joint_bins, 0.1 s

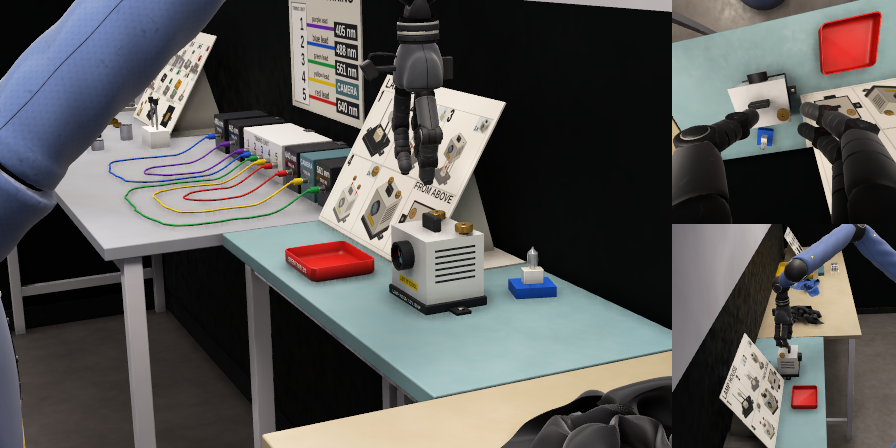R joints 136 5 -120 85 -70 47 86, 769 96 195, 0 0 -100, 15 99 0, 52, tips 0 -45 177, 15 30 178, -15 30 178. Torso joints 449. Base. Camera 171 -1401 525, 29 92 -25, 95 -31 -3

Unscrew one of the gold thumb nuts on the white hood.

127 127 126 124 127 129 127 61 128 131 128 128 130 128 128 130 128 128 128 128 128
